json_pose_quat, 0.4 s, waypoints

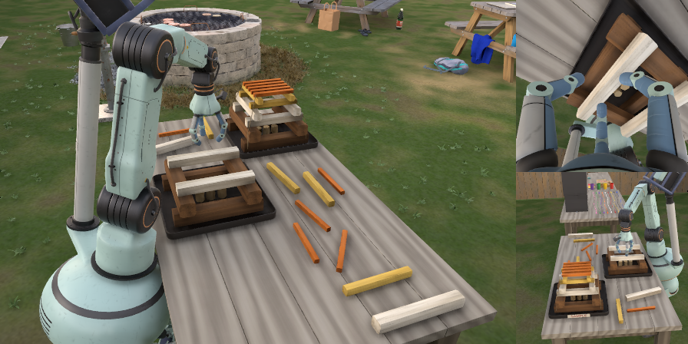R 304 215 170, 0 -1 -100, -17 -99 1, 59, tips 0 -38 146, 33 18 147, -33 18 147. Base. Camera -246 -858 763, 49 70 -52, 82 -57 2
{"arm": {"position": [0.304, 0.215, 0.170], "rotation": [0.004, 0.996, -0.086, -0.002], "gripper": 0.059, "thumb": [0.000, -0.038, 0.146], "index": [0.033, 0.018, 0.147], "middle": [-0.033, 0.018, 0.147]}, "base": [0.000, 0.000, 0.000]}

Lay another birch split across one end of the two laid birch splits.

{"arm": {"position": [0.330, 0.361, 0.130], "rotation": [0.001, 1.000, -0.026, 0.000], "index": [0.033, 0.019, 0.147]}}
